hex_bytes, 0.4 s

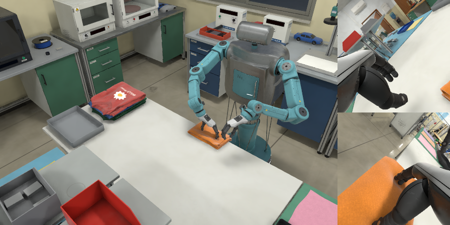R 208 1179 1340, 1 100 1, 75 0 -66, 96, tips 17 -8 123, 22 108 123, 5 106 125. L 286 1061 1172, -30 94 -17, 82 34 47, 41, tips 15 -19 124, 21 -74 125, 4 -75 125. Base. Camera 1204, -3 60 80, 100 4 0

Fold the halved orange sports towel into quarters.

80680D7CE7E87FE8020007F38007FE8008008007ED8048088008008008008008009458008008008008008008008008007FB800800
